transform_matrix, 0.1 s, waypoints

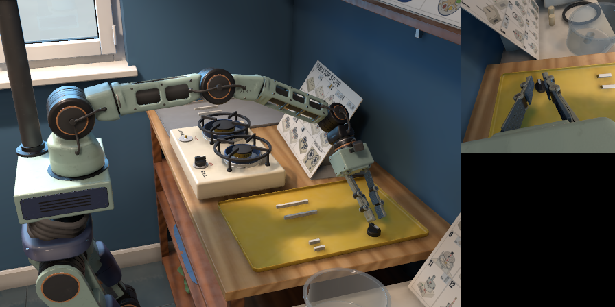R 758 -216 899, 14 -70 -70, -98 -19 0, 25. Base. Camera 52 -1258 1667, 26 86 -44, 96 -29 -1
matrix: 0.134 -0.981 0.138 0.758 -0.691 -0.192 -0.697 -0.216 0.711 -0.002 -0.704 0.899; gripper: 0.025
base: 0.000 0.000 0.000

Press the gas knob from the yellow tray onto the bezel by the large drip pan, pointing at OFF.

matrix: 0.129 -0.983 0.131 0.759 -0.695 -0.184 -0.695 -0.217 0.707 -0.001 -0.707 0.881
